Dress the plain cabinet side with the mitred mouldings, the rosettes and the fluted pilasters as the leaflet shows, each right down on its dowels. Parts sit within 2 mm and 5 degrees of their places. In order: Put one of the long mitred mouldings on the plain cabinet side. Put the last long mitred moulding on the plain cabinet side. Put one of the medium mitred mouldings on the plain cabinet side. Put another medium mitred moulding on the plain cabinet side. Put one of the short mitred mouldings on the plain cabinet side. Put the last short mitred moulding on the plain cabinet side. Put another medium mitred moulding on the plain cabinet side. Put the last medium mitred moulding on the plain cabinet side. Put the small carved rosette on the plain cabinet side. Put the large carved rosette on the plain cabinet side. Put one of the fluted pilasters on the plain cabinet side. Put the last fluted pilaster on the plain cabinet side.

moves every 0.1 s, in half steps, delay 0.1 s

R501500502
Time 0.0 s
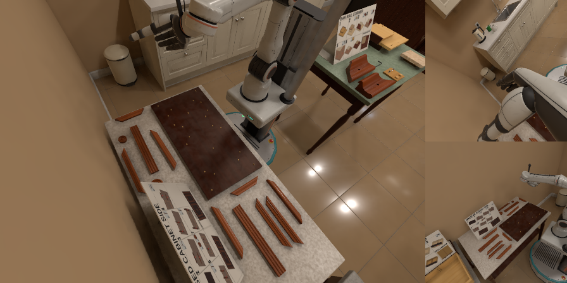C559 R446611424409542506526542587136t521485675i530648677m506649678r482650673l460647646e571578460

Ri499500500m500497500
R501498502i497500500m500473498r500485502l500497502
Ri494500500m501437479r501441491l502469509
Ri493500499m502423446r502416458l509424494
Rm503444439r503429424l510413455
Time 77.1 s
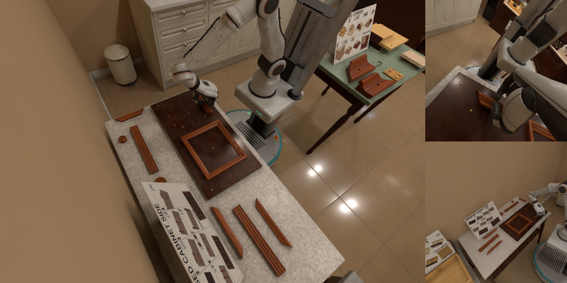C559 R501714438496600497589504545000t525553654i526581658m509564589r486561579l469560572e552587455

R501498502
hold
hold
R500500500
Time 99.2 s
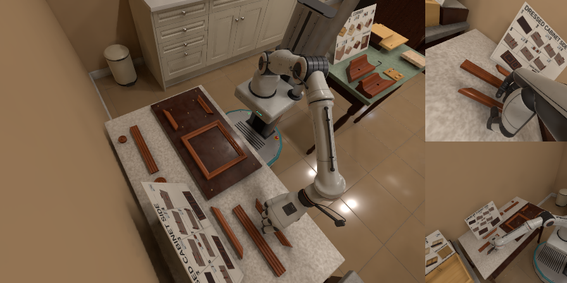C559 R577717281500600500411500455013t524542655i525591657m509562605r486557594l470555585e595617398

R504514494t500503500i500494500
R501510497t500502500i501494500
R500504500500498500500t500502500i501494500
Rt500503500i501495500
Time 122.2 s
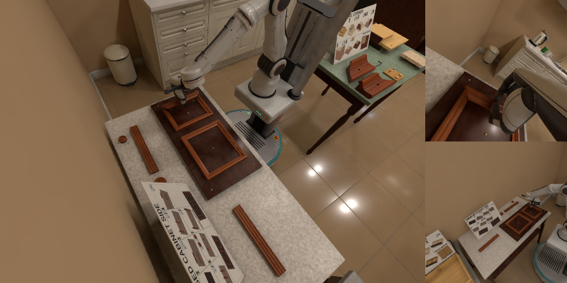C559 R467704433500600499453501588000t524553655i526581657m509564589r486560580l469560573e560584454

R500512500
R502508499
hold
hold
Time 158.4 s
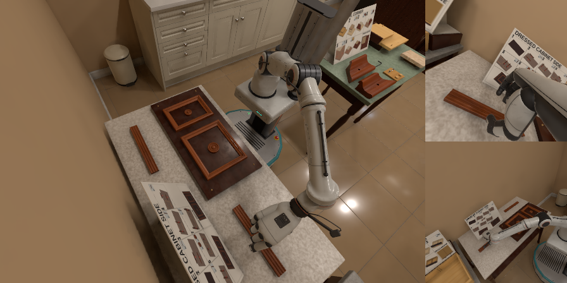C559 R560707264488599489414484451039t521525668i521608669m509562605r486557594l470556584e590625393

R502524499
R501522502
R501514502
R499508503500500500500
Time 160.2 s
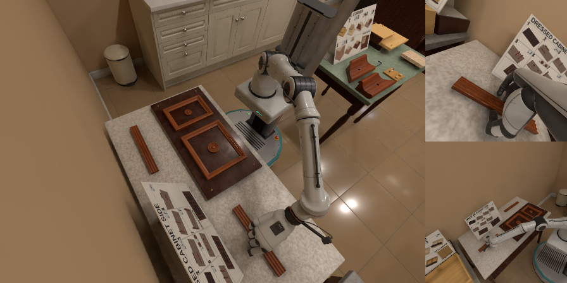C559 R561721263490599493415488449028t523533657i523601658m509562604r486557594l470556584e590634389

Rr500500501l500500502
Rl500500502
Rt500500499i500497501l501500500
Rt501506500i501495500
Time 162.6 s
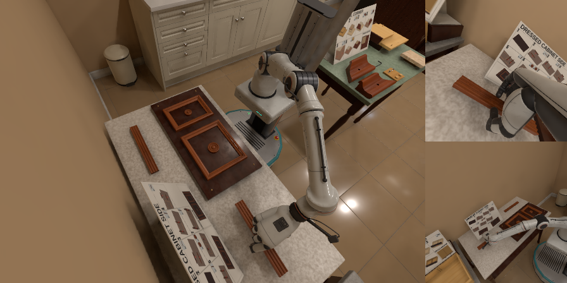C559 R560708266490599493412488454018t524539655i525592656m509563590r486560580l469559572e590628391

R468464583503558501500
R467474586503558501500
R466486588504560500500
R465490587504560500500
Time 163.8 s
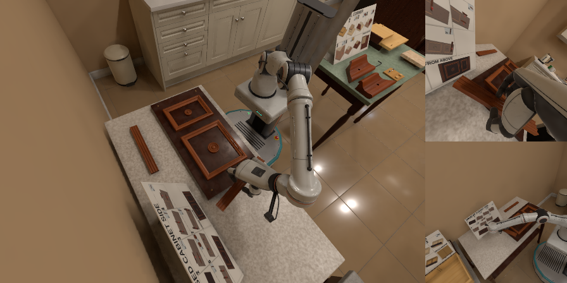C559 R538699317491599507431489571018t524539655i525592656m509564589r485561579l469559572e580622395

R483526546504528498500
R489532526504516498500
R497530512
R500522504
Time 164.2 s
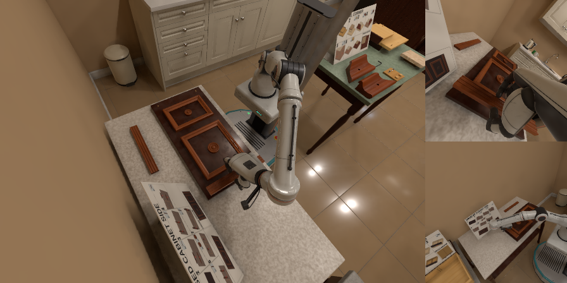C559 R534704327494599510449489585018t524539655i525592656m509564589r485561579l469559572e575623395

R500512504
R500504504
R502500504
hold
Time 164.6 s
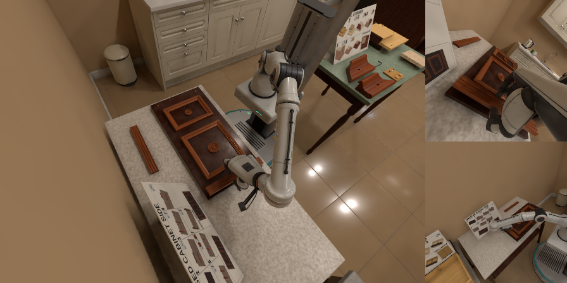C559 R534708327494599511449488585018t524539655i525592656m509564589r485561579l469559572e575625394

hold
hold
R502512504499498503500
R504526505
R506520504499498503500
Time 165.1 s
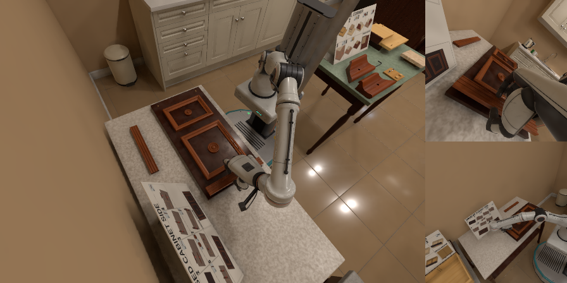C559 R534709327493599510449488585018t524539655i525592656m509564589r485561579l469559572e575624394

R505504502498498501500
R502498504498498501500
R498502505
R498502505
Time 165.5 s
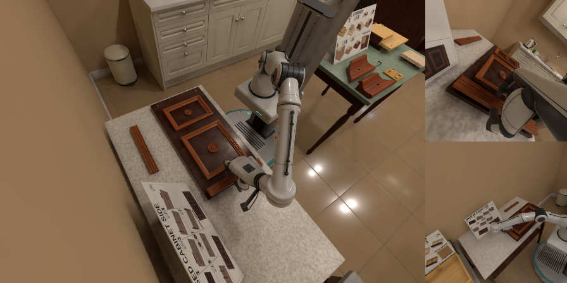C559 R535712327492599509448488584018t524539655i525592656m509564589r485561579l469559572e576624394

hold
hold
hold
R497500503
R496502506499500498500
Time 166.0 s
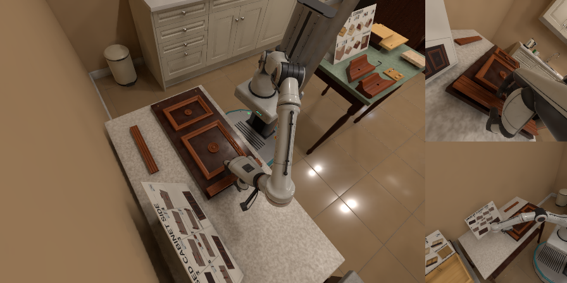C559 R535713327492599509448488584018t524539655i525592656m509564589r485561579l469559572e576624394

R495504509
R496502506
R496504506
R496504506
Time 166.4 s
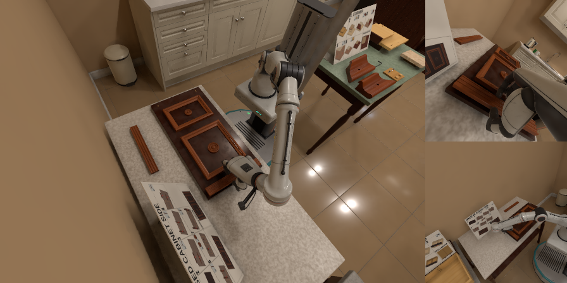C559 R534714328493599509448488584018t524539655i525592656m509564589r485561579l469559572e575624395

R498502505
R501502502
R503504501
R501504502
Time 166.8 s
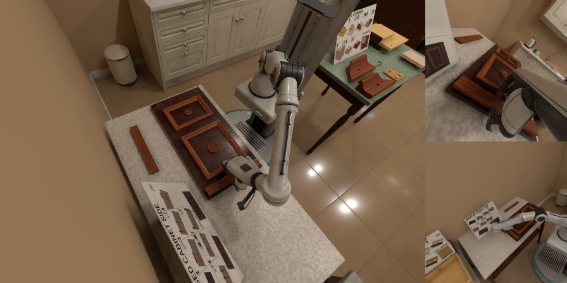C559 R533715328493599509448488584018t525539655i525592656m509564589r485561579l469559572e575624395

hold
R502500504
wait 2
Rt501511496i501491497
Rt500504499i500497499
Rt500499500i500501500
R501500502500500500500t500498500
Rt500497500i500502500
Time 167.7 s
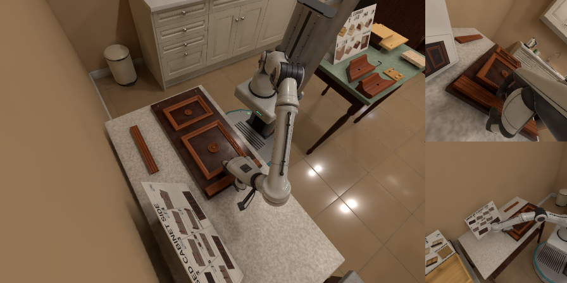C559 R534716328492599509448488584019t525538655i525593656m509564589r485561579l469559572e575624394

Rt500497500i500503500
Rt499495500i499507500m500499502r500499502l500499502
Ri499507500m500499508
Ri499505500m500499508r500497508l500499506
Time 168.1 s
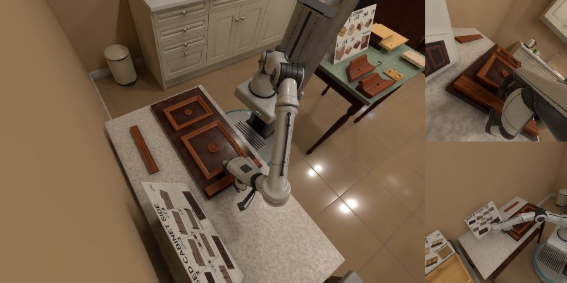C559 R534716328492599510448488584026t524534655i524598656m509564590r485560580l468559573e575624394

Rm500500509r500498505l501497509
Rm500500508r501496506
R500496504m500499507r500499507l501500504
R500494504t500501500l501500503
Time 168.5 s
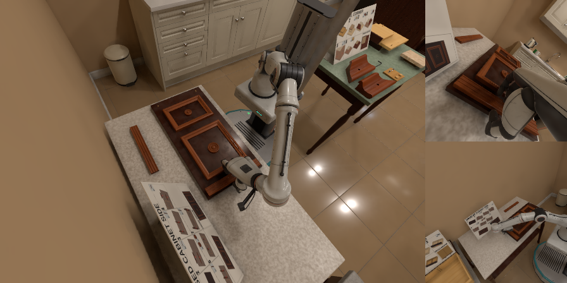C559 R534716328492599510448488584028t524532655i524601656m509563602r486557588l469556582e575624394

R499488503m500499502r500501505
R501484502i500499500m500500501
R499474503l501499501
R493466505496496502500
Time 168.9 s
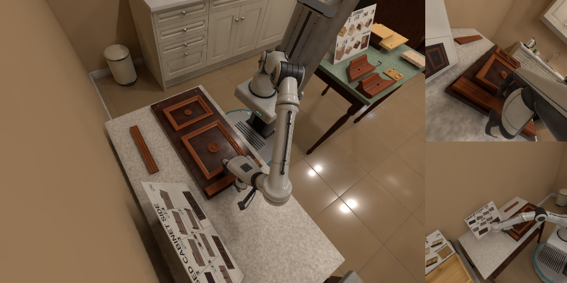C559 R534714328492599510448488584027t524533655i523601656m509562605r486557594l470556584e575623395

R475460513492490501500
R455458521488482503500
R428464531485470506500
R407472537485460506500
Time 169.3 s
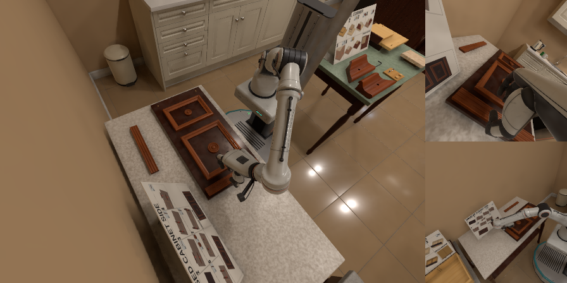C559 R526706331490599502439492579027t524533655i523600656m509562605r486557594l470555585e575614401

R393480544487454505500
R386484544490452507500
R382488544492450508500
R380490545497450508500
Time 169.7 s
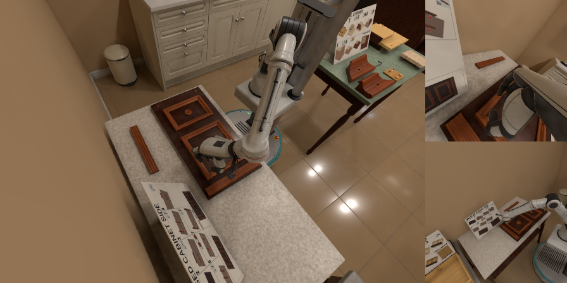C559 R502703338489599490416496554027t524533655i523600656m509562605r486557594l470555585e571598418

R382494544501452506500
R379494543504450505500
R379496543506450504500
R379498543507452501500
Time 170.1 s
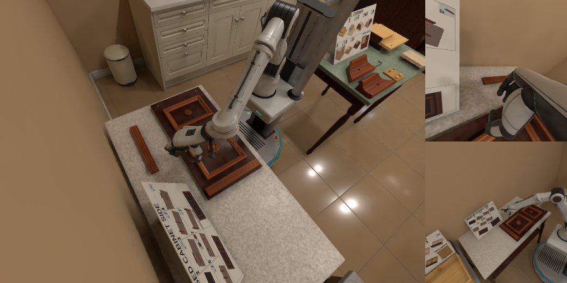C559 R477702346491599488402494518027t524533655i523600656m509562605r486557594l470555585e564592430

R392500537508456499500
R401500533508460499500
R416500527506468499500
R428502524506472498500
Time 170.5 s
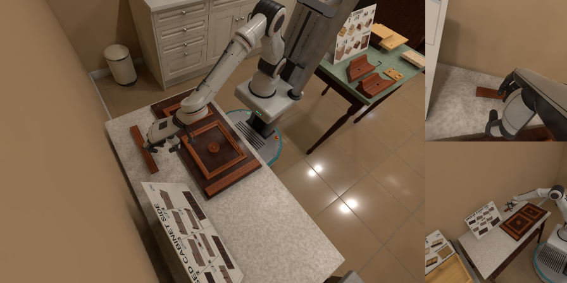C559 R455703354497600493401496486027t524533655i523600656m509562605r486557594l470555585e554593435

R437504520507474495500
R439506520507476495500
R441508519507478495500
R442512518506478493500
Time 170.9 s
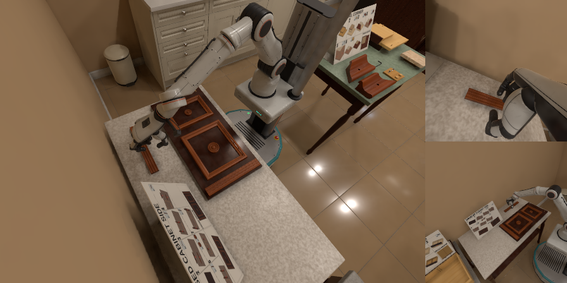C559 R441704358503600499405502467027t524533655i523600656m509562605r486557594l470555585e544598435

R448518516507480491500
R458524514505482491500
R472532510504488494500
R483536507503494497500
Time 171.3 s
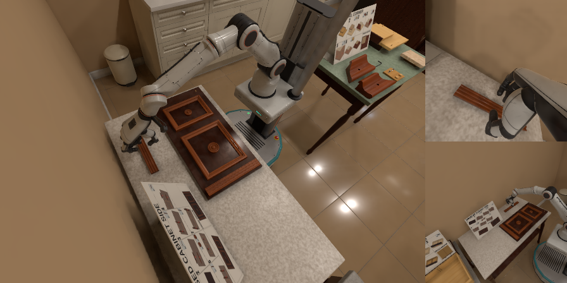C559 R431709361509599505412510454027t524533655i523600656m509562605r486557594l470555585e534607434

R496532502
R501524502
R503516501
R501510502
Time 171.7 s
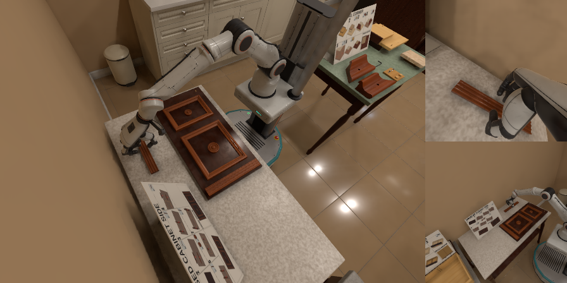C559 R430715361510599506412512453027t524533655i523600656m509562605r486557594l470555585e530611433

hold
hold
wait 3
R502498499
hold
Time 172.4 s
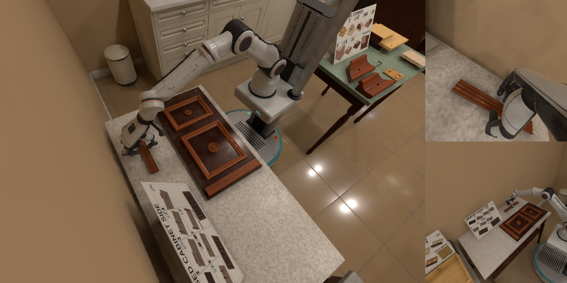C559 R430717361510599506412512453027t524533655i523600656m509562605r486557594l470555585e530612432

hold
hold
R503506503499500498500
R504512505
R502516506499500498500
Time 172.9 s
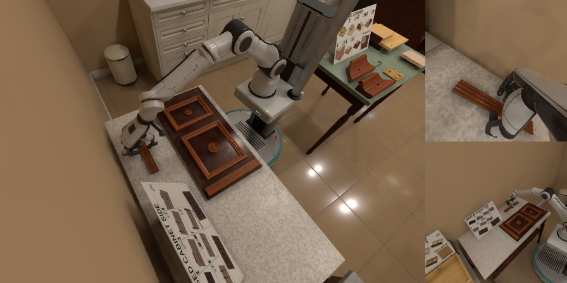C559 R430717361510599506412512453027t524533655i523600656m509562605r486557594l470555585e530612432

R502512504
R502508504
R501504502
hold
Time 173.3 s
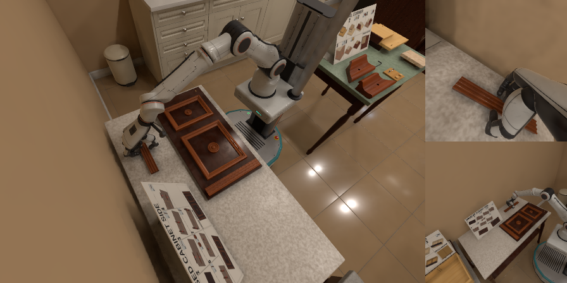C559 R431720362511599506413513453027t524533655i523600656m509562605r486557594l470555585e529613432

hold
hold
Rt500504499i500498500
Rt500507499i500495500
Rt501506500
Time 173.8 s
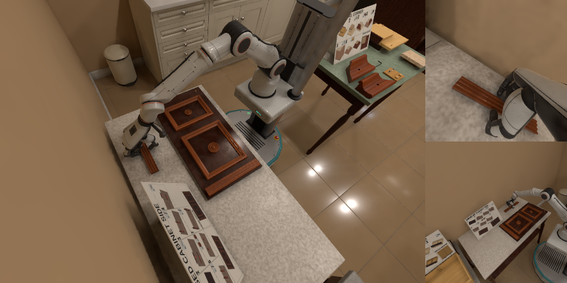C559 R431721362511599506413513453025t524535655i523599656m509562605r486557594l470555585e529613432

Ri501495500
Rt500497500i501495500
Ri501495500
Ri500499500
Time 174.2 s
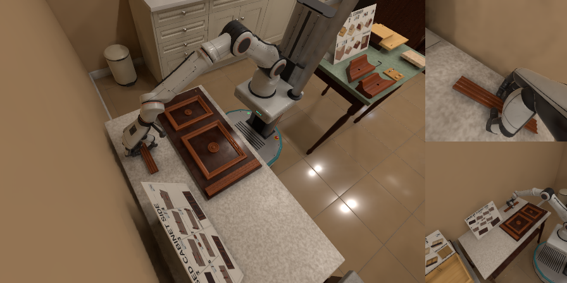C559 R431720362511599506413513453019t524538654i525593656m509562605r486557594l470555585e529613432

Rt500505499i500496498m500500499r500500498l500501499
Rt501512497i501491496m500499495r500500496l500500496
Rt501516496i502487495r500500496l501500496
Rt501514496m500500495r500500496l501501496
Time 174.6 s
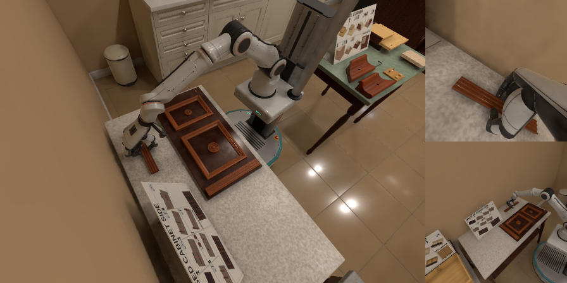C559 R431720362511599506413513453017t524538654i525592656m509561602r486557591l470556582e529613432

Rm500500495r500500496l501501496
Rr500500496
Rm500500496r500501496l500501497
Rm500500496r499501496l500501497
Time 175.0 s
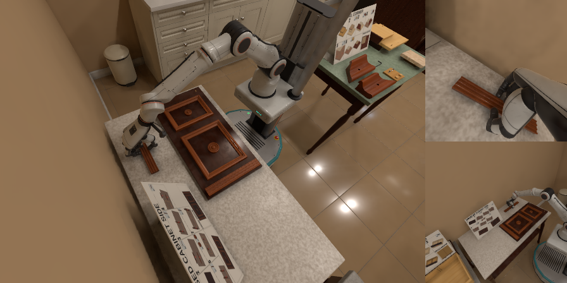C559 R431720362511599506413513453017t524538655i524592656m509561596r487557586l470556578e529613432

hold
R501494502m500500496r499501496l500501497
R501486502
R501472502t501514495m500501497l500501498
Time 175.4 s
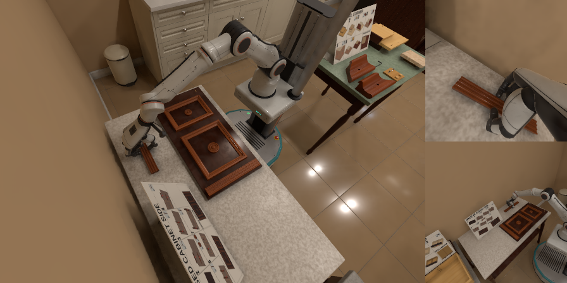C559 R431720362512599506413513453017t524538655i524591656m509561592r486558582l469558574e529613432

R502456506m500502498r500502498
R506440515500506500500
R511428530500516500500
R521432560500532500500r500502499l500501499
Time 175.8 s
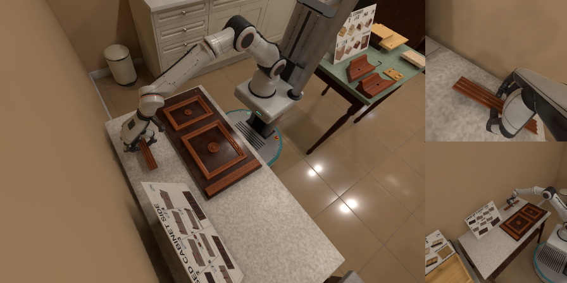C559 R431710364511599505411512456018t524539655i524591656m509563589r486560580l469559573e532609434

R531448587502546499500
R535466602502554499500
R537476608502556499500
R540486609504556498500
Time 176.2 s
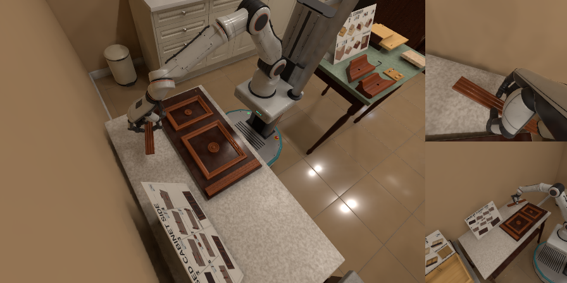C559 R437701379512599500402512484018t524539655i524591656m509563589r486561579l468560572e542596442

R540490609506558498500
R540494609506558498500
R540496609504558498500
R540498609503558497500
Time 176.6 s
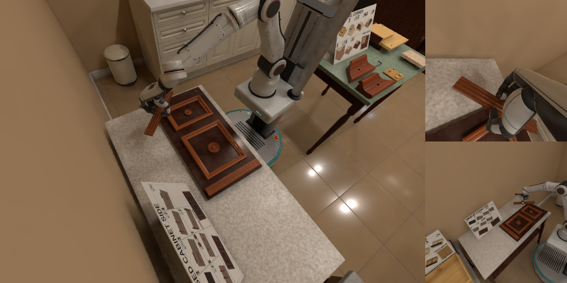C559 R446698405511599494406512532018t524539655i524591656m509563589r486561579l468560572e552588450

R540500609505558496500
R540504609506558498500
R539506607504558498500
R536510595503552497500
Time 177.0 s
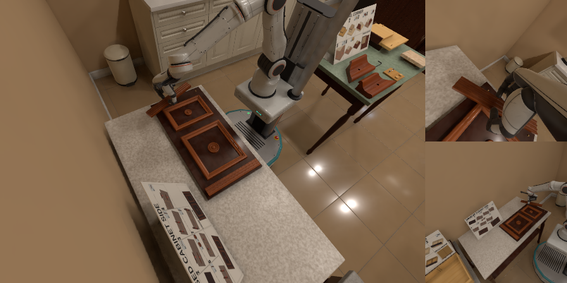C559 R454699428508599490428513568018t524539655i524591656m509563589r486561579l468560572e558584456

R532518580503542497500
R520526552504528498500
R512532528504514498500
R505530511504506498500
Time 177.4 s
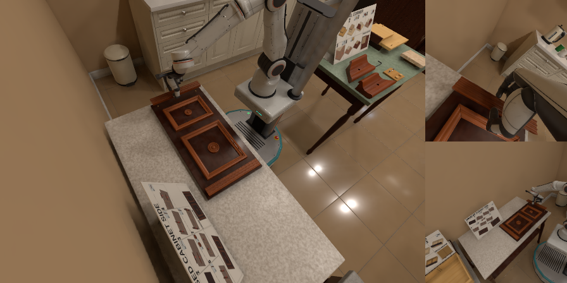C559 R459703442505599488449513585018t524539655i524591656m509563589r486561579l468560572e559583459

R502522504
R503512501
R503506501502500499500
hold
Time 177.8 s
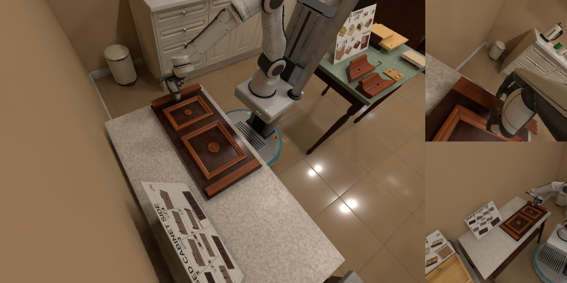C559 R459708443506599489451513586018t524539655i524591656m509563589r486561579l468560572e557584458

hold
hold
R503516503
R505528507498498501500
R505522507
